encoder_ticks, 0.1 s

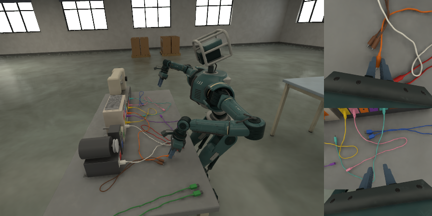R joints 137 96 -113 130 -87 91 26, 356 -370 172, 37 7 -93, 17 -99 0, 29. L joints 103 97 -109 125 -103 67 23, 377 411 37, 34 -3 -94, -12 -99 -1, 13. Torso joints 343. Base. Camera 481 1107 672, -9 -89 -45, -99 11 -3
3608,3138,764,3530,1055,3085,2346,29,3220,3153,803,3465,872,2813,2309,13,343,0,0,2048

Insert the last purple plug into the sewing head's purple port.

3608,3137,764,3530,1055,3086,2346,29,3243,3159,852,3423,952,2860,2178,0,343,0,0,2048
